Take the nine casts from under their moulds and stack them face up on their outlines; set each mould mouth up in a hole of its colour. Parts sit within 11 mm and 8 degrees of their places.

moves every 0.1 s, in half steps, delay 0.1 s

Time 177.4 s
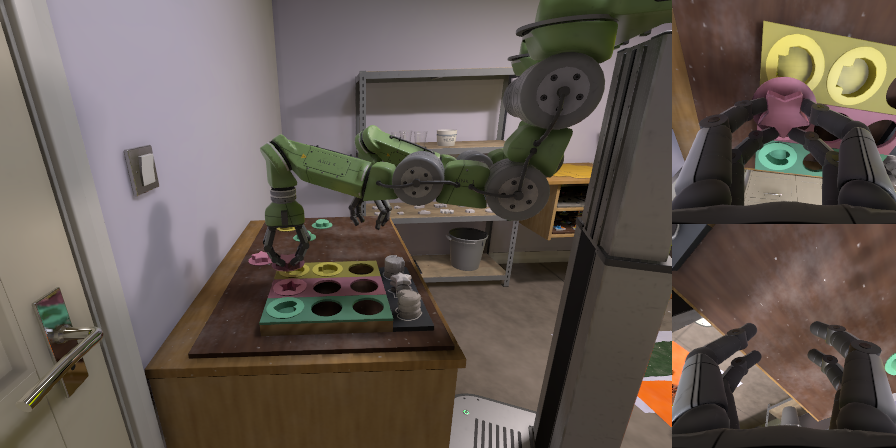C519 R525591505500600500416500554059t518462647i518537647m482537647r482463646e599548495 L470591442499600500599501516032t518524646i518476647m482487644r482513643e543538417

R532500497e523512499 L562500590
R530500497 L559500590
R527498497 L559498590501502499500
R525500496 L559500587501504499500
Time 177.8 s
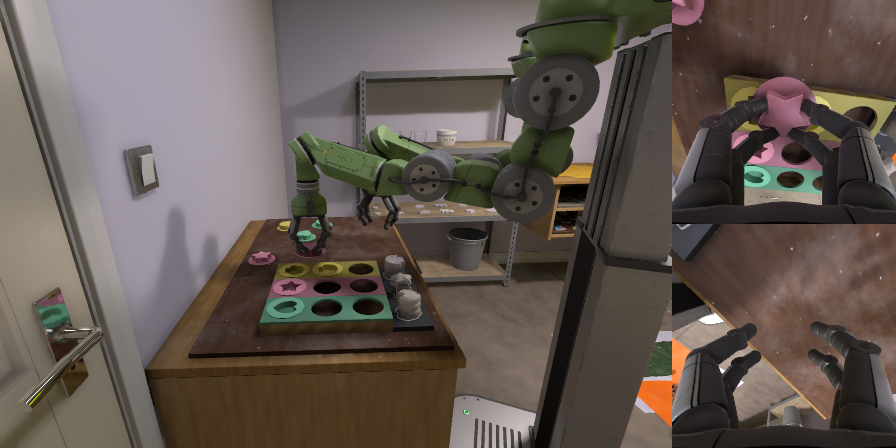C519 R531591504500600500416500554059t518462647i518537647m482537647r482463646e605550494 L483592461499600500599501514032t518524646i518476647m482487644r482513643e550538423

R522500496 L555498579
R520498496 L548500567e513502528
R515500498 L532498545500502500500
L514498520
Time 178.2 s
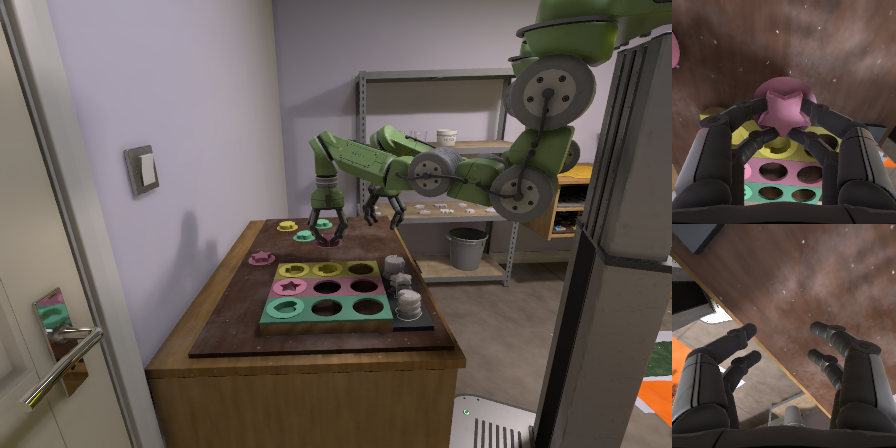C519 R535591503500600500416500554059t518462647i518537647m482537647r482463646e608550494 L492592475499600499599501512032t518524646i518476647m482487644r482513643e554538429

hold
hold
hold
hold
